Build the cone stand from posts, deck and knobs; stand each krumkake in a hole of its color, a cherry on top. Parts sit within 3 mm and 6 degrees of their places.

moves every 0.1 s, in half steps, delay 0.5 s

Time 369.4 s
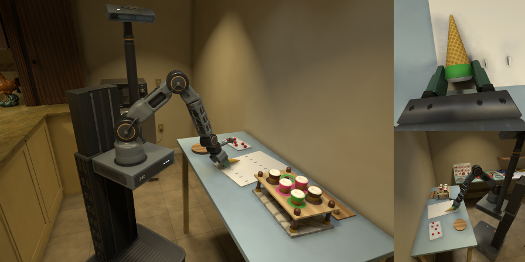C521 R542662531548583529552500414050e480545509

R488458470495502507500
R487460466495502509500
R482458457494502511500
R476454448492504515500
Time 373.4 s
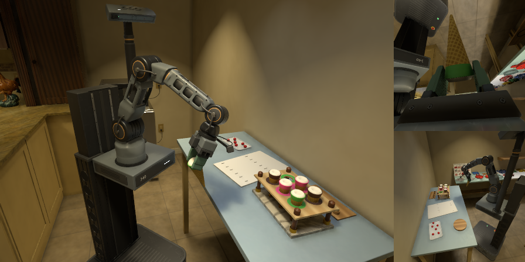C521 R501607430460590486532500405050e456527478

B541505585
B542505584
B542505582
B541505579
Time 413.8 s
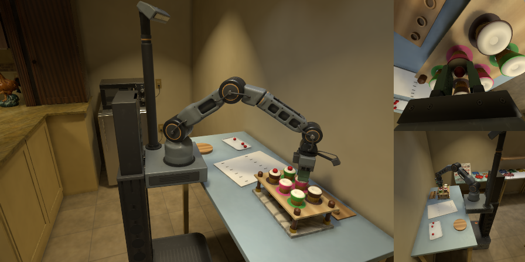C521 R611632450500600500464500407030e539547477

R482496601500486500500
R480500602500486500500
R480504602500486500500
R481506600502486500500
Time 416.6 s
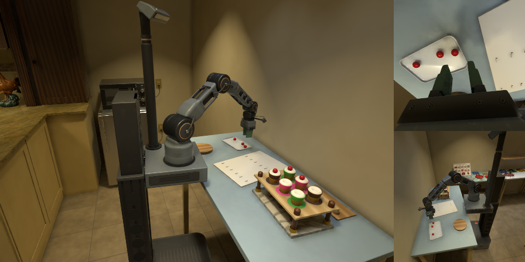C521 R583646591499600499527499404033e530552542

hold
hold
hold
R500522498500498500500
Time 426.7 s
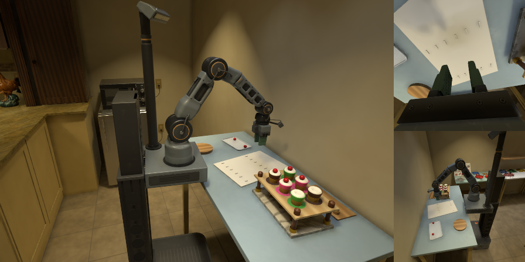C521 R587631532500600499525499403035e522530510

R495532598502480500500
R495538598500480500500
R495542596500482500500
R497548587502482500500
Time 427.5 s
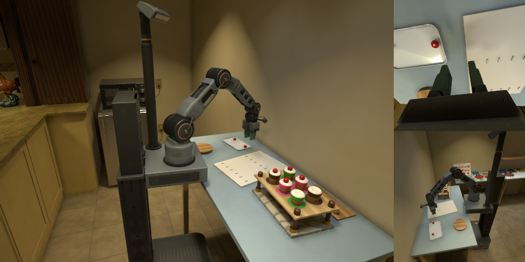C521 R584644577500600499554499416035e529544533

hold
R500500500
hold
hold
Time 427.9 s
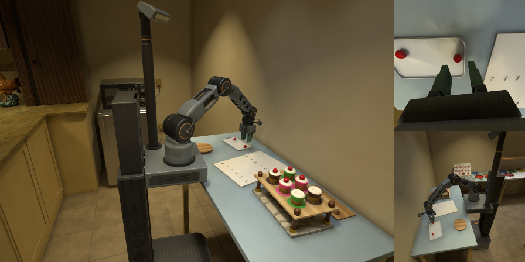C521 R583655591500600500562500422035e532556543

hold
R498520498
R498540498502502502497
R498542500
R500530500500500500500
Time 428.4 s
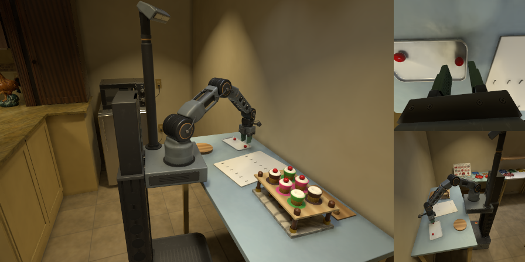C521 R584656592501600500563500422035e532558545

R498516500
hold
hold
R500500500500500500497
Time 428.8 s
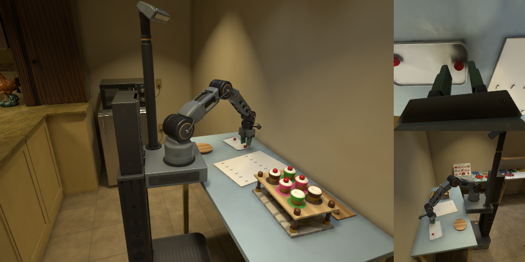C521 R583662592499600501562501422035e533560545

hold
R500500500500500500497
hold
R500500500500500500497
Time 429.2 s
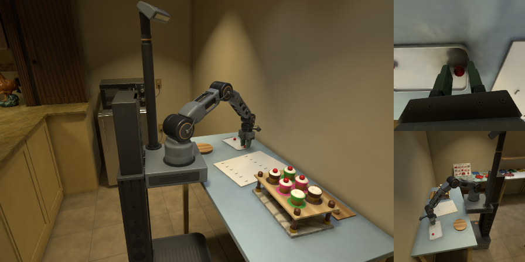C521 R583665592500600500562500422032e534562546

hold
R500500500500500500497
hold
R500498498500500500497
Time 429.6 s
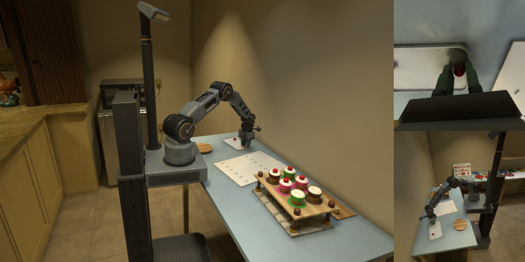C521 R583665592500600500562500422026e534562546

hold
R500500500500500500497
hold
R500500500500500500497
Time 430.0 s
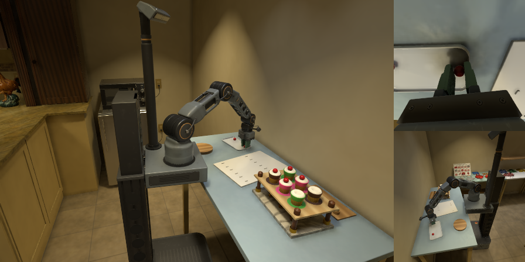C521 R583665592500600500562500422021e534562546

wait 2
R500474498
R501446492500502500500
R505426470500506500500
R510420447500510500500
R516426425500514500500
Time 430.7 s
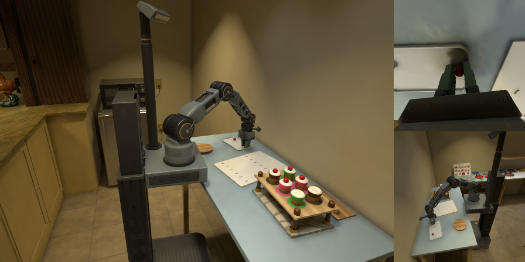C521 R583665592500600500562500422019e534562546

R517438414500516500500
R518450408500516502500
R519456402500518502500
R519462400498520500500
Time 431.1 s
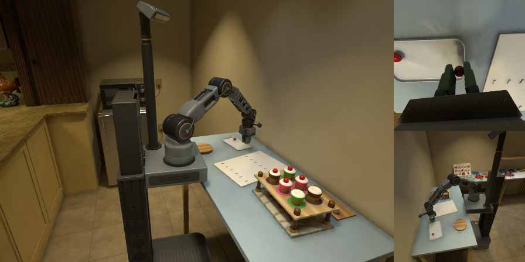C521 R584655589500600500561500421019e532555543

R520466398498518500500
R520472398500518500500
R520474396500520500500
R520476394498520500500
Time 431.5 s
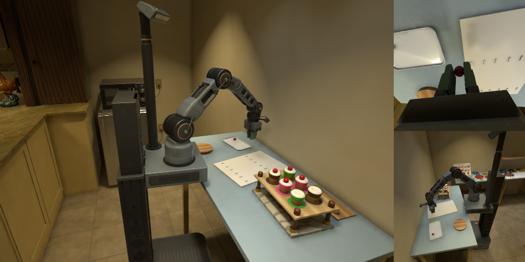C521 R587640571500600501551501414019e529543531

R520478396498520500500
R520480396498520502500
R520482394500520502500
R522484394500520500500
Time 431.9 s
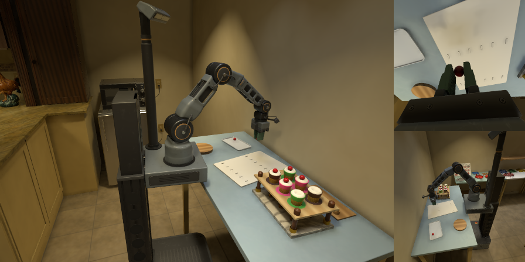C521 R592633548500600501538501408019e527535519

R522486394498518498500
R520486394498520500500
R520488394500520500500
R520490394500520500500
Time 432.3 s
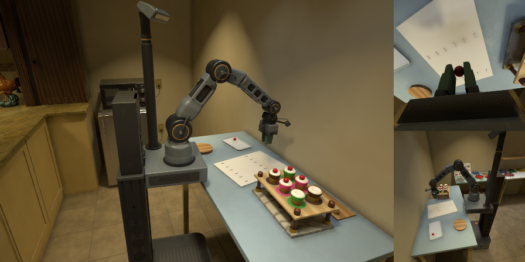C521 R596628525500600501523501403019e526532508

R520494394498520500500
R520494394498520500500
R520496394500520500500
R520498394500520500500
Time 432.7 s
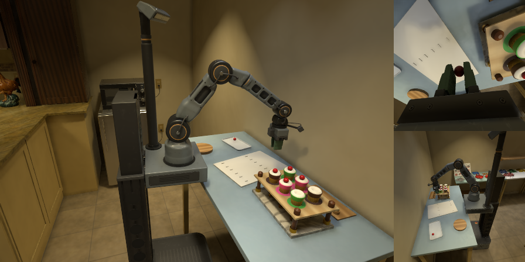C521 R601624501500600501508501400019e527532499

R520500394498520500500
R520500394498520500500
R520504394500520500500
R520510398500518500500
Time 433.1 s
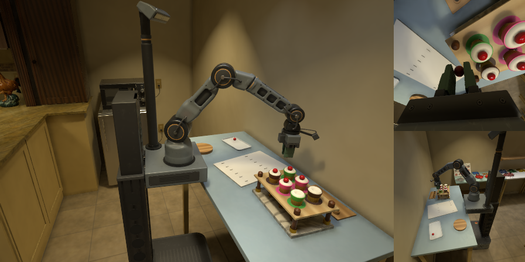C521 R606622477500600501493501400019e531535490

R518516408498516500500
R512520433498512500500
R508522459498508500500
R505514481
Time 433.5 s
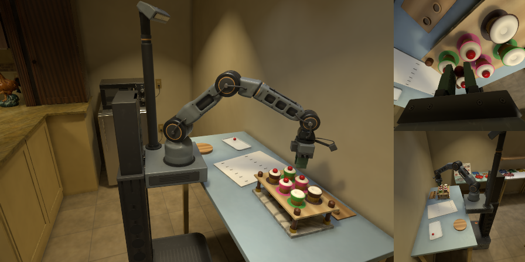C521 R611622454500600501477501403019e535542479

R501506494500502500500
R500500500
hold
R500502502
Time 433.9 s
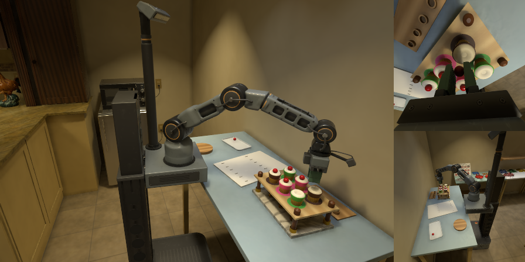C521 R614625434500600501466501406019e541553469

R504510503
R506518501500500498500
R506522501
R502520500
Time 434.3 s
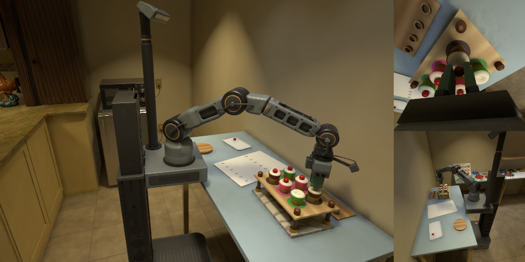C521 R615627431500600501464500407019e542556468

R500510500
hold
hold
R500502500500500500511
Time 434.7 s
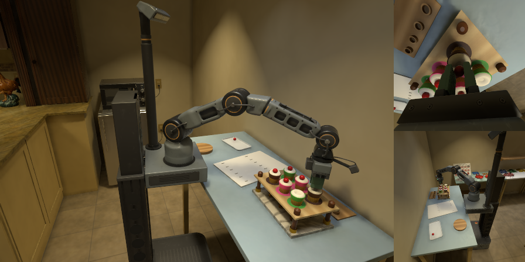C521 R616630432500600501464501407019e542557468

hold
hold
hold
hold
hold
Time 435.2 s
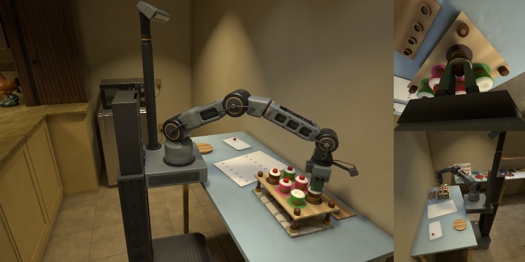C521 R616632432501600501464501407019e543558467

hold
hold
R499482506
R496464516500498500505
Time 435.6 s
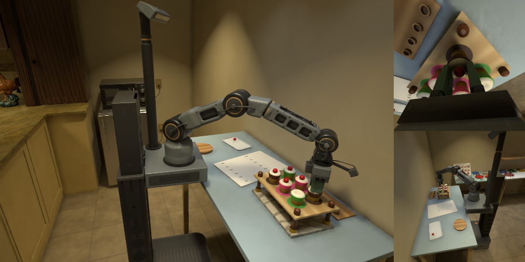C521 R616632432501600501464501407030e543558467

R489462545500494500500
R482472574500490500500
R480480592500488500500
R479488600500486500500
R476494602500486502500
R476498604500486502500
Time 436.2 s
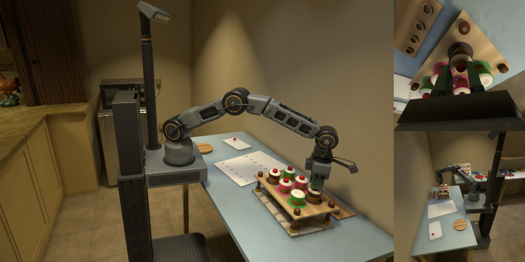C521 R616628433501600501464501407030e542555469

R476500604500486500500
R476502602500486500500
R476504602502486500500
R478506602502488500500
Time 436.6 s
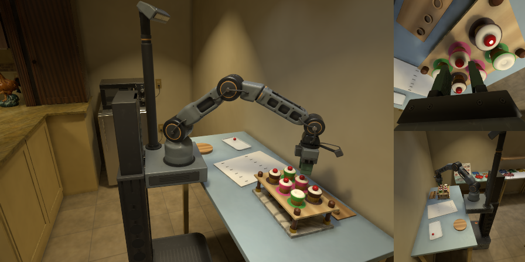C521 R611624452501600500473501404035e536543479

R478508602500488500500
R476508604500486500500
R476508604502486500500
R476508602502486500500
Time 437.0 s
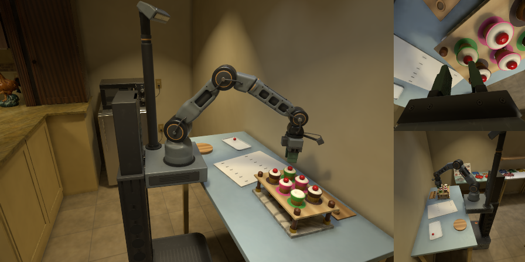C521 R606624475501600499483500401035e531535489

R476512602500486500500
R478512602500486500500
R478512602502488500500
R476512602502488502500
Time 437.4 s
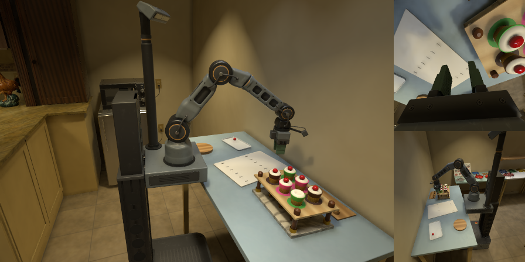C521 R600625498501600500493500400035e527532498

R476514602500486502500
R476516602500486500500
R476516602502486500500
R476516602502486500500
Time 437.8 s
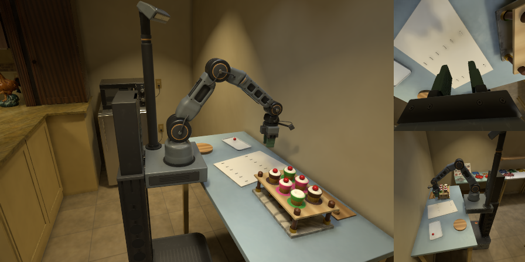C521 R595628521501600499504499400035e525531507

R478516602500488500500
R478518602500488500500
R477520600502486500500
R477520600502486500500
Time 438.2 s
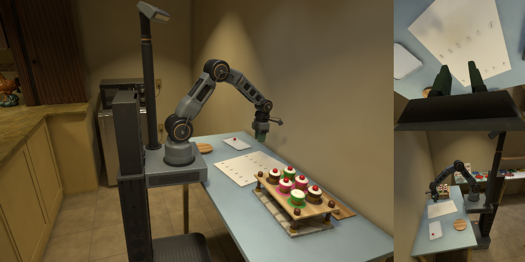C521 R589631543500600499514499401035e525533516

R477522600502486500500
R477524600500486500500
R477526600500488500500
R479528600502488498500
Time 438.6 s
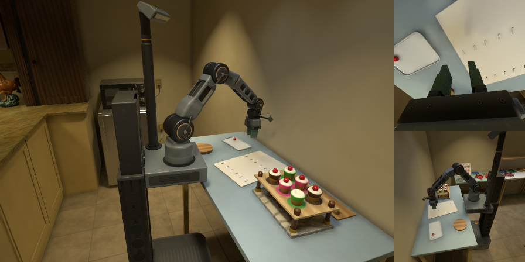C521 R584635566500600499524499403035e525537527

R479532598502488500500
R479536594500488500500
R481542586500488500500
R482546574502490500500
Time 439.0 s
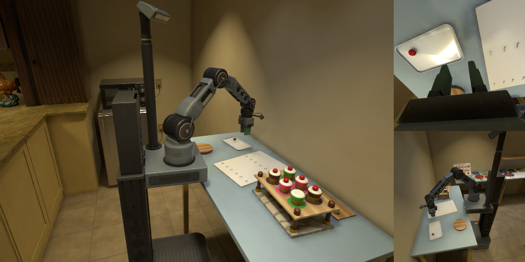C521 R579640588500600499534499406035e526545539

R488544549502492500500
R496536526
R500520510
hold
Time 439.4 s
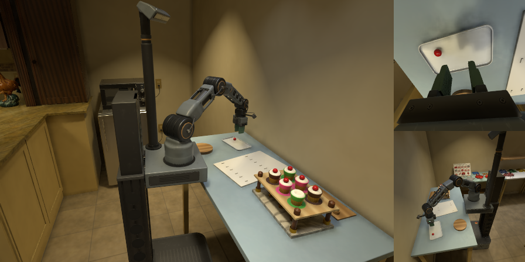C521 R574647610500600499543499410035e526559552

hold
hold
hold
R498520498
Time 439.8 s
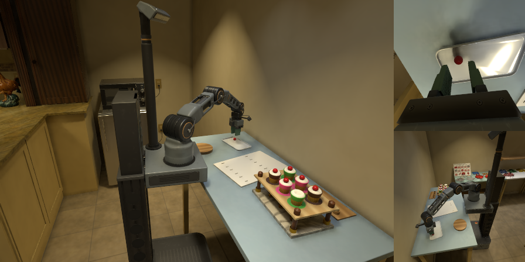C521 R571656622500600499548499412035e525572559

R498540498500500500497
R498542498
R500530500
R500516500
hold
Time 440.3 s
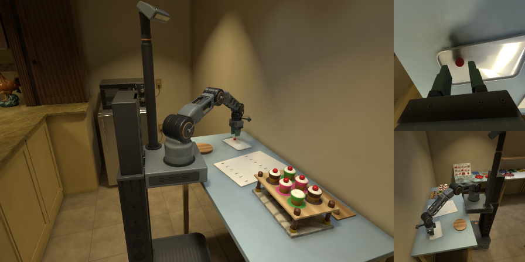C521 R571657622500600500548500412035e526573559

hold
R500498498500500500497
hold
R500500500500500500497
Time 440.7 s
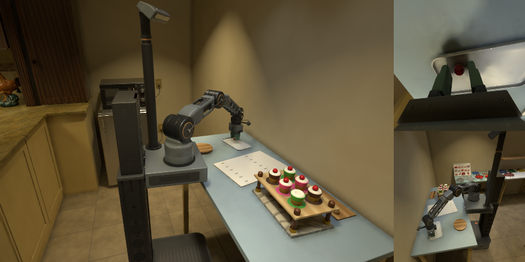C521 R570665622500600500548500412032e526577560

hold
R500500500500500500497
hold
R500500500500500500497
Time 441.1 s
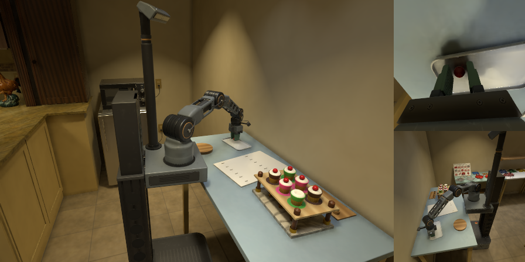C521 R570665622500600500548500412029e526577560

hold
R500500500500500500497
hold
R500500498500500500497
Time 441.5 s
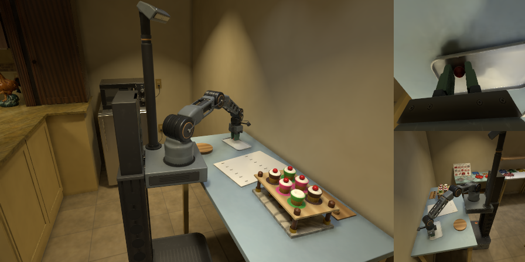C521 R570665622500600500548500412023e526577560

hold
R500500500500500500497
hold
hold
R501474496
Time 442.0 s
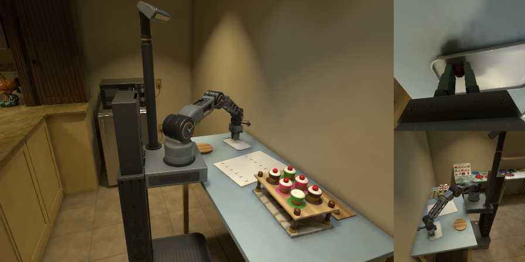C521 R570665622500600500548500412020e526577560

R502448488500502500500
R506434462500506500500
R508432436500510500500
R511438417500512500500
R512448407500514500500
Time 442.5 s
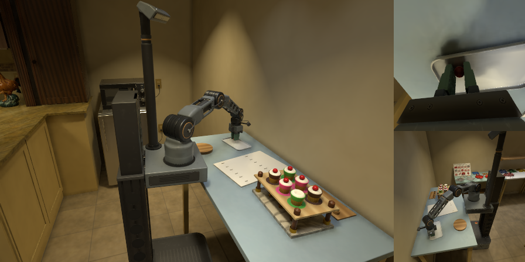C521 R570665622500600500548500412019e526577560

R513456403500516500500
R513460401500516500500
R514464399500516500500
R514468397498516500500
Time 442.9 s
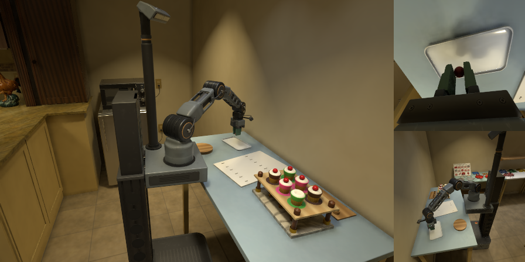C521 R572651612500600500543500410019e525563554

R514472397498514502500
R514472397500514502500
R514474395500516500500
R514476395498516500500
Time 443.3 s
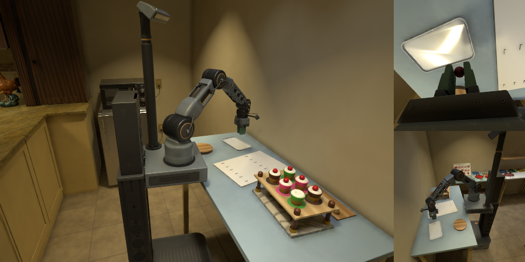C521 R575641590501600501532501405019e524546541

R516478395498516500500
R516480395498516500500
R514480395500518500500
R514482395500516502500
